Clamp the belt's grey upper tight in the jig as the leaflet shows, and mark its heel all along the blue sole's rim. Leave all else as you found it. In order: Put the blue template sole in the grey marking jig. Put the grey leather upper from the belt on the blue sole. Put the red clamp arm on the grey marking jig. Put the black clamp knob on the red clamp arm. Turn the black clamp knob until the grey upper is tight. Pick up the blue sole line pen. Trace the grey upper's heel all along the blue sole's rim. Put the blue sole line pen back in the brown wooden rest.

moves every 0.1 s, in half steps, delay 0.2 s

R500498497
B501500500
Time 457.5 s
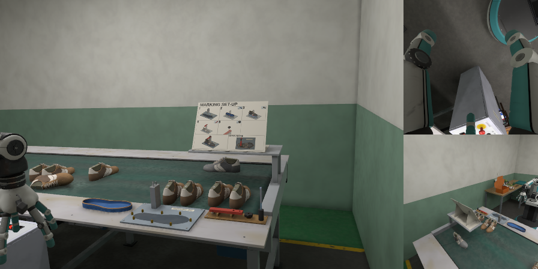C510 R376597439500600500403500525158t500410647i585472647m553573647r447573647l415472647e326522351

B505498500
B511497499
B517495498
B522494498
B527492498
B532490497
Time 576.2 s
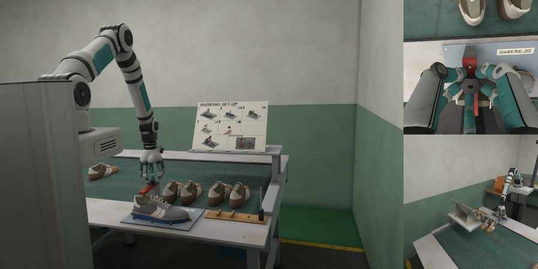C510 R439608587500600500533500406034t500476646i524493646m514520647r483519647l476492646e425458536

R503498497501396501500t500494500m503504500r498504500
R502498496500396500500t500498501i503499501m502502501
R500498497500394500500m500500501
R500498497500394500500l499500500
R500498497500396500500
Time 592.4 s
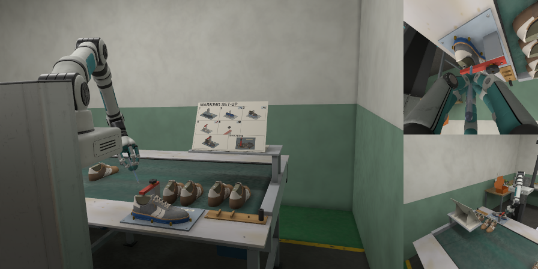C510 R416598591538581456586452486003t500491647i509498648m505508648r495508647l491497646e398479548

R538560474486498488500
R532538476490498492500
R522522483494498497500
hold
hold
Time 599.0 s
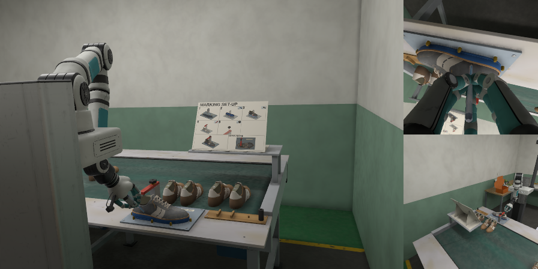C510 R428617544538578550457466584003t500491647i509497647m505507648r495508647l491497647e405473546

R494486481
R496488487
hold
hold
R501500499
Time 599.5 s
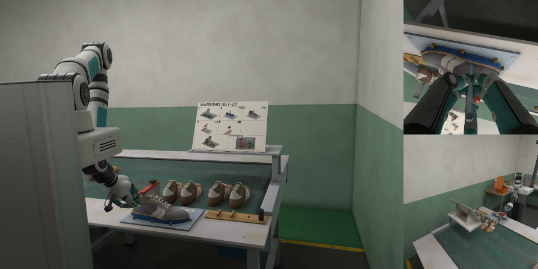C510 R427615541538578550457466584003t500491647i509497647m505508648r495508647l491497647e403472545

hold
Rt501511494i483505489m491485489r508488491
R503502503
R506508516
R506510522
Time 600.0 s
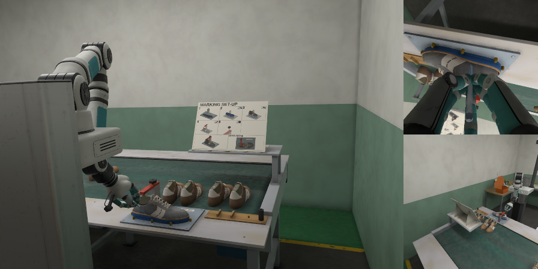C510 R427615541538578550457466584003t500491647i509497647m505507648r495508647l490497647e403472545

R508506517
R501502510
R490500507
R483498505
R481498506
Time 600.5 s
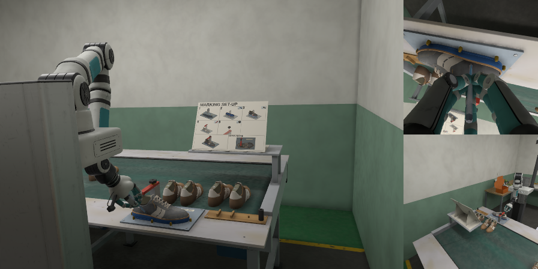C510 R427617546538578550457466584003t500491647i509498647m505508648r494508647l490497647e403472546

R483498505501498501500t501511494i485504490
R484498503501496501500t501511494i484504489m491485490
R486498502500494500500
R484500503
R484500503t501511494i484504490
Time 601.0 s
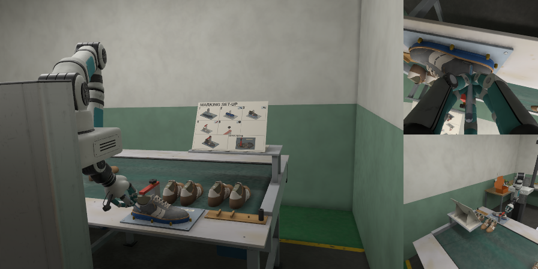C510 R422617548536578552455466583003t500490647i509498647m505508648r494508647l491497647e397472545

R483498505
R483498508503502500500
R483500508503508500500
R481500509503514500500
R480498510504518502500
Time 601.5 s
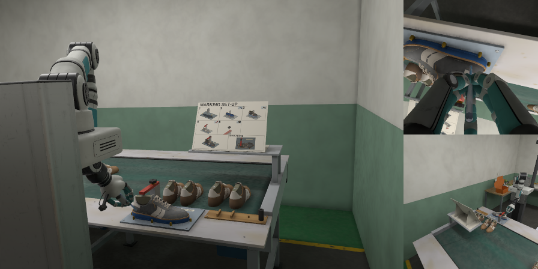C510 R418617549536577552455465583003t500490647i509498647m505507648r494508647l490497647e391471544

R481498512503520503500
R484500512503522503500
R485500513504524502500
R485498513504524502500i484505489
R487498512504524502500
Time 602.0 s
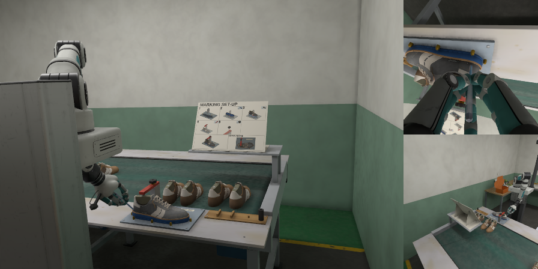C510 R413618553544577547472463588003t500491647i509497647m505507648r494508647l490497647e381470541

R488498514504524502500
R491500514501524501500i485505491m492484489l511506493
R491500514501526501500t501511494i484504490
R491498514504526502500
R489498515504524502500
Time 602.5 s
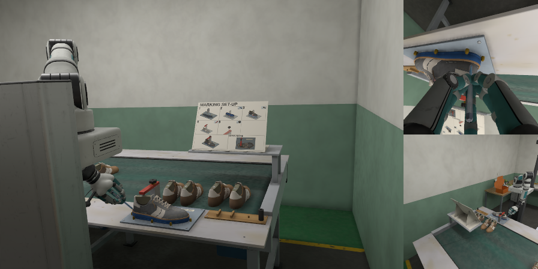C510 R409618557554576537495459591003t500490647i509498647m505508648r494508647l490497647e374469538

R492500515503524500500
R494500514503524500500
R495498515503524500500
R495498515503524500500
R496500514504524499500
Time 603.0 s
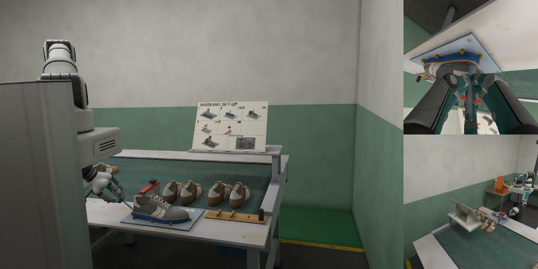C510 R407618561560575528513457589003t500491647i509497647m505508648r494508647l490497647e372469538

R496500514504524499500
R498498515503524500500
R499498514501524499500
R499500514501524499500
R501500516504522499500
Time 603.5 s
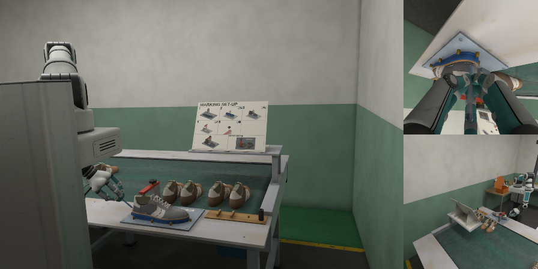C510 R406618565565575515533454583003t500491647i509498647m505508648r494508647l490497647e372471539

R502500514504522499500
R502498514503524497500
R503498516503526497500
R506500516503526500500
R502500514503518500500
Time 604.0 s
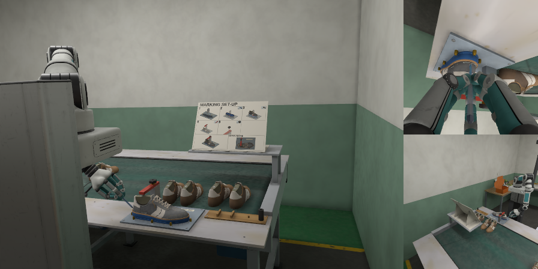C510 R406618569568573501551451571003t500491647i509498647m505508648r494508647l490497647e374475541

R495496512501508499500
R491492511
R488486511
R491486508
R496492504
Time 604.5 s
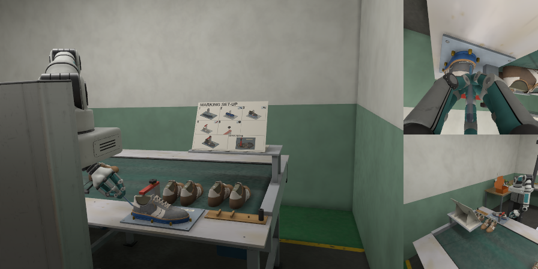C510 R405618573568573496556451566003t500491647i509498647m505508648r494508647l490497647e375477542

hold
hold
hold
R507504478499484501500
R512508460497472503500
R512506462497476503500
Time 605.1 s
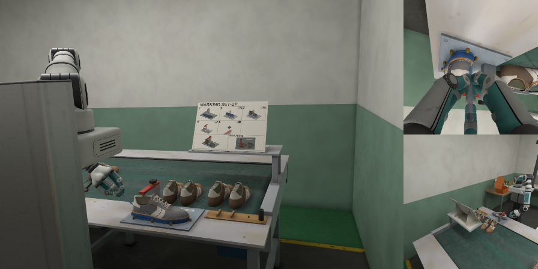C510 R404617574568573497556451567003t500491647i509498647m505508648r494508647l490497647e374475541

R510504478499486501500m492483489r509489492l510505494
R507502483499484501500
R502498482499480501500
R502496479499478501500
R505496479499476501500
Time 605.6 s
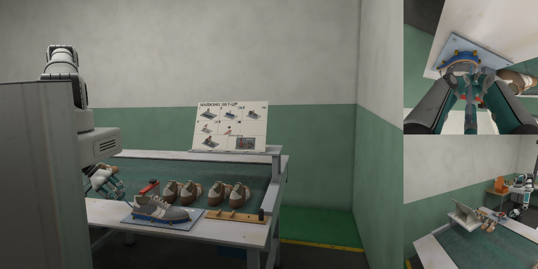C510 R406618567567574509542453578003t500491647i509498647m505508648r494508647l490497647e373472540

R505498479496476501500
R505498482496476501500
R505498482497476500500
R507496481499476501500
R509496481499476501500
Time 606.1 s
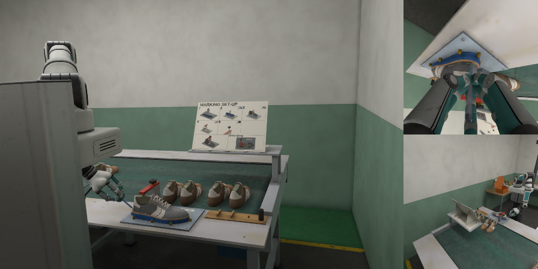C510 R407618563563575520526456586003t500491647i509498647m505508648r494508647l490497647e373470538

R512498481497476500500i485504490m493482488
R512498481497476500500
R511498482497474500500
R512498481499474499500
R512498481499476499500
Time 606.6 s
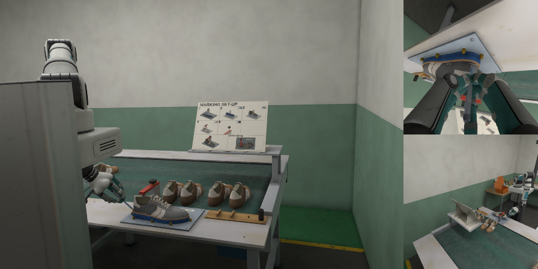C510 R409618559556576532504458591003t500491647i509497647m505508648r494508647l490497647e374468538

R514498482497476500500
R514498482497476500500
R514498482497476497500
R515498484497474497500
R516498485496474498500
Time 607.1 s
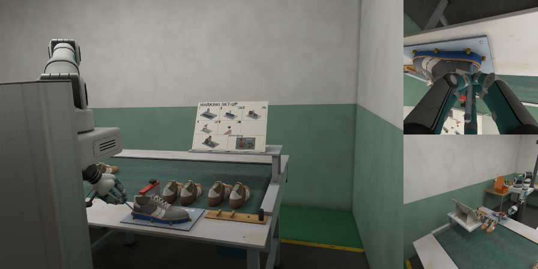C510 R411618555549576542485460590003t500491647i509497647m505508648r494508647l490497647e377469539

R518498484497476500500
R519498483499478499500
R519498483497480497500
R519498485496482498500
R522498488497486500500
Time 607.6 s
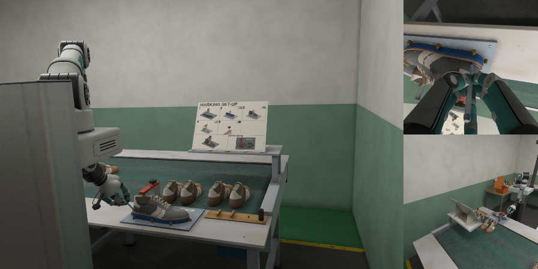C510 R415618552540577550464463586003t500491647i509497647m505508648r494508647l490497647e385470543

R522498488499490499500
R520498490500496500500
R519498491
R519498491500502500500
R519500491500504500500
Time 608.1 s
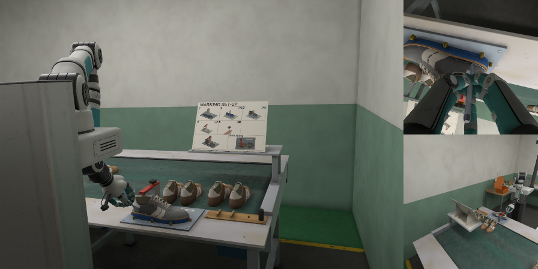C510 R420618549535578552455466582003t500491647i509497647m505508648r494508647l490497647e396471545

R517500492500506500500
R517500492
R519498491
R520498490
R520500490
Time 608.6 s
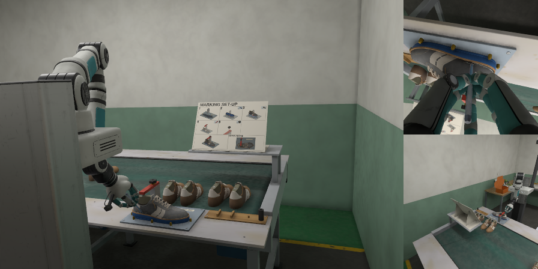C510 R425618548537578551457466584003t500491647i509497647m505508648r494508647l490497647e400472545

R511498488
R501496486
R495490483
R494486478
hold
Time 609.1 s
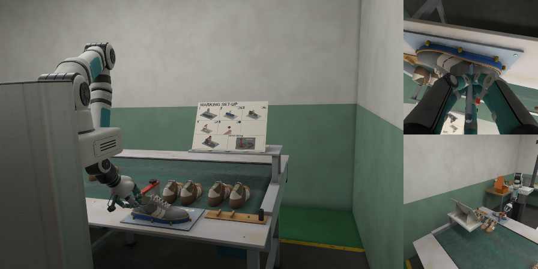C510 R428617545537578551457466584003t500491647i509497647m505508648r495508647l490497647e405472546

R500496494
hold
hold
R516482491486506496500
R533466486471510494500
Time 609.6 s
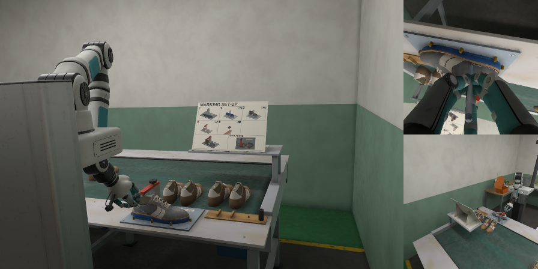C510 R427616543537578551457466584003t500491647i509497647m505508648r495508647l490497647e404471545

R550462490463514495500
R561468493461514495500
R567474499461514495500
R565482503463512495500
R566488508468512497500
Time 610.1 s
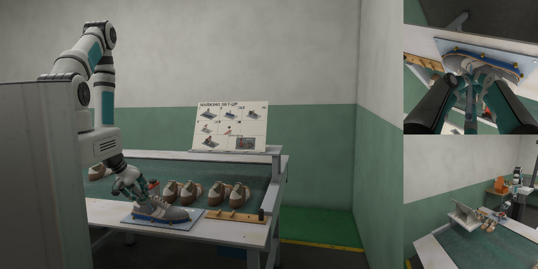C510 R440608540545587520466496594003t500491647i509497647m505508648r495508647l490497647e413452534

R569490511472512499500
R576492512473510500500
R586492514474510502500
R597492515476510503500
R617488516481510506500
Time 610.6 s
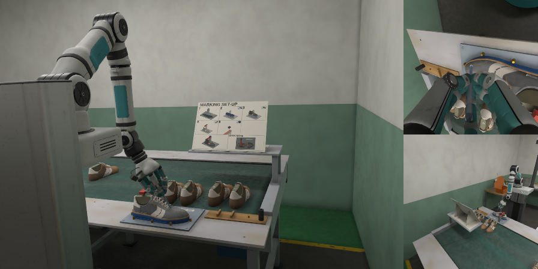C510 R457606542547588495474519595003t500491647i509497647m505508648r495508647l490497647e422450531

R638486513485508511500t500512493r508490492l510504494
R645484509493508517500
R640482503503506521500
R629480499510504523500
R619482495513502523500
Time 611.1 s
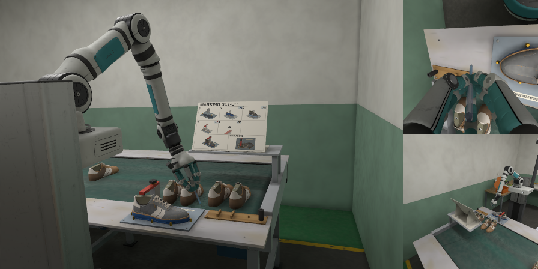C510 R491603546536591480480529594003t500491647i509497647m505508648r495508647l490497647e442453525

R612486493516502523500
R608488491519502524500
R607488490521502524500
R617490492519502521500
R626494496515502516500
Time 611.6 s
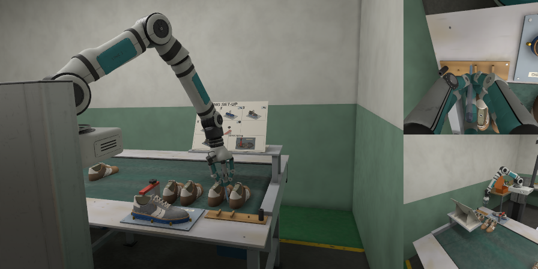C510 R521600545514599492479511597003t500491647i509497647m505508648r495508647l490497647e462457511

R622508501509500510500
R600526501
R572538502503500500500
R540536502
R518524500
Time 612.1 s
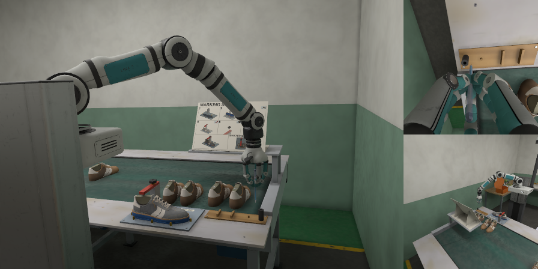C510 R551603545502600501479499598003t500491647i509497647m505508648r495508647l490497647e478476504

R504510499
Rm493482488r507490493l509505494
hold
hold
hold
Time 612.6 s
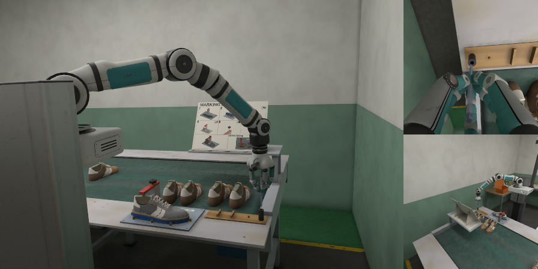C510 R555608545503600502479499598003t500491647i509497647m505508648r495508647l490497647e481486504

hold
R494496500
hold
hold
R497498500
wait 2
R499500499499500501500
R499504501496500504500
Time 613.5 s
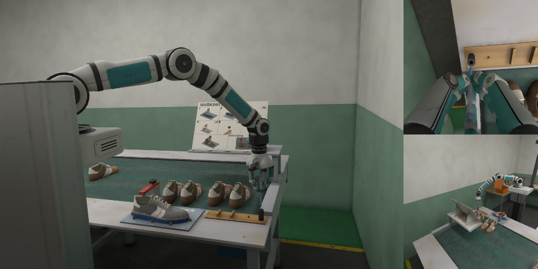C510 R555608545503600502479499598003t500491647i509497647m505508648r495508647l490497647e480485504

R499508501
R499510501
R499510499
R499508499
R499508499
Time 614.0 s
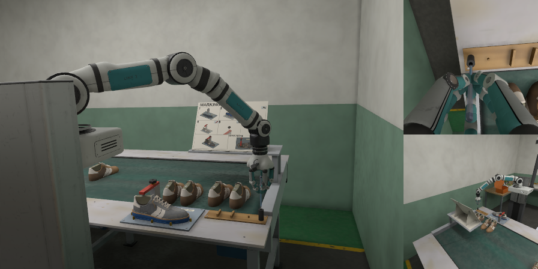C510 R555610546501600500479500598003t500491647i509497647m505508648r495508647l490497647e481489505

R497510497
R496510498
R497508500
R497508500
R499508499
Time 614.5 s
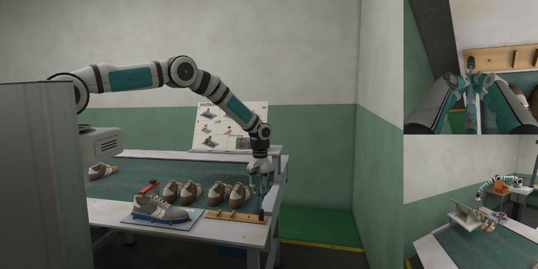C510 R555613546501600500479500598003t500491647i509497647m505508648r495508647l490497647e481492505

hold
hold
R496498498
hold
R497500500t501512492m493481488r506490494l508504495
R499510499
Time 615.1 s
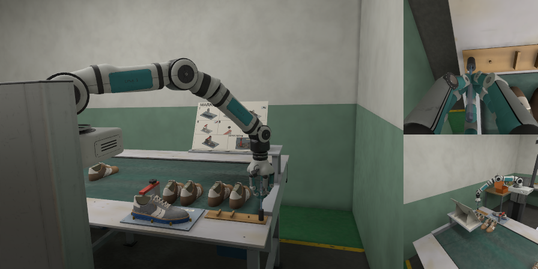C510 R555615546501600500479500598003t500491647i509497647m505508648r495508647l490497647e481493505

R497524497
R497526497
R497520500t500509495i488504493m494486491r505493495l507503496
Rt500503499i496501498m498495498r502498499l502501499
Rt500499500i501500500m500501500r500501500l499500500
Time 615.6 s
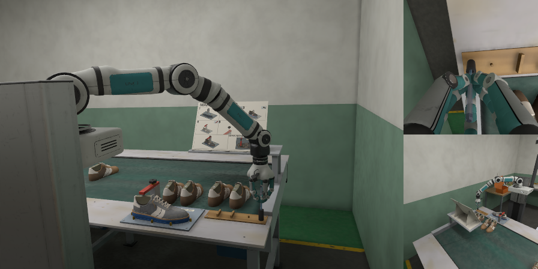C510 R555620545501600500479500598003t500490647i509497647m505508648r494508647l490497647e482498506

R499496499
Rt500499499m500501499r499501499
Ri501499499m501501499l499500499
Rt500498499i502499499m502502499r498502499l497499499
Rt500494500i505498500m504505500r496505500l493498500
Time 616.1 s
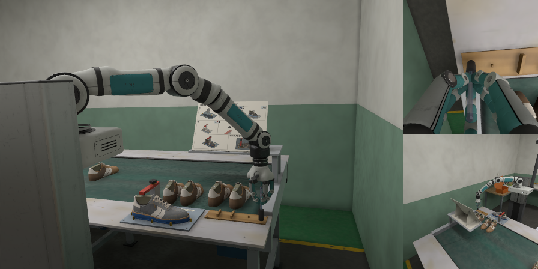C510 R555621546501600500479500598008t500488647i511497647m506510648r493510647l489496647e482498506

Rt500493500i506498500m505506499r496506500l493498500
Rt500495500r497504500l496499500
Rm502503499
Rm501501500
hold
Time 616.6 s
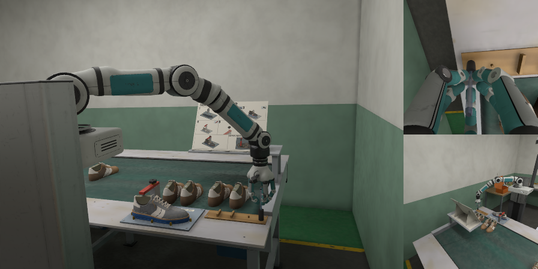C510 R555621546501600500479500598022t500481647i518495647m511516647r489515647l482494646e482498506

hold
R497470500t500497500i503499500m502502500r498503500l497499500
R497436500t500498500i502499500m501501500r499501500l498499500
R499402499t500495500i505498500m503503500r497504500l495498500
R492388494t500493500i507497500m504506500r496506500l493498500
R473390479t500490500i509497500m506508500r494508500l490497500
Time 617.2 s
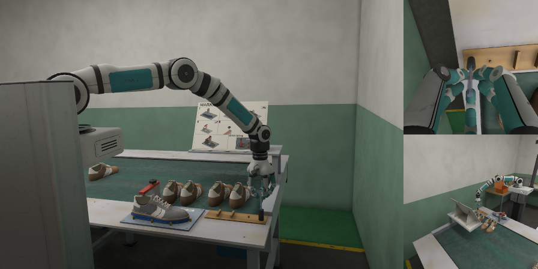C510 R555610546501600500479500598027t500479647i520494647m512517647r488517647l480494646e481488505

R450408462t500489500i511496500m507509500r493509500l489496500
R425440444t500489500i512496500m507510500r493510500l489496500
R413466436500500503500t500489500i512496500m507510500r493510500l488496500
R421484442t500491500i510497500m506509500r494509500l490497500
R443488457
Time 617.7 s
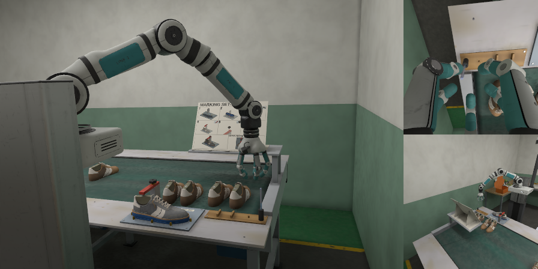C510 R541590535501600500479500598057t500463647i535489647m521529647r479529646l466489646e472460499

R469494477m502503500r498503500
hold
hold
hold
hold
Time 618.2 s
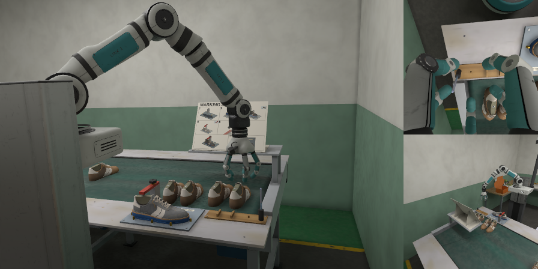C510 R533588529500600500479500598070t500457647i541487647m525535647r475535647l459487646e469453496

hold
hold
hold
hold
hold
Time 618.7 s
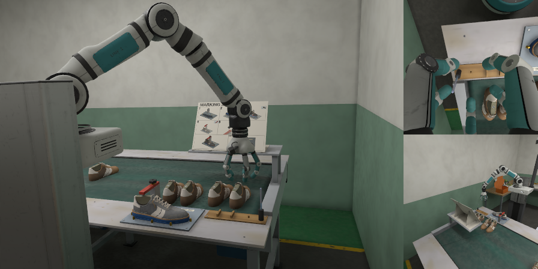C510 R533588529500600500479500598070t500457647i541487647m525535647r475535647l459487646e469454496

hold
hold
hold
hold
hold
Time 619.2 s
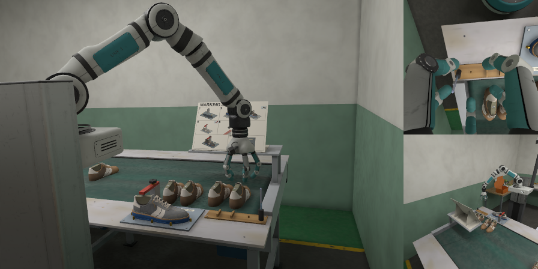C510 R533588529500600500479500598070t500457647i541487647m525535647r475535647l459487646e469454496

done
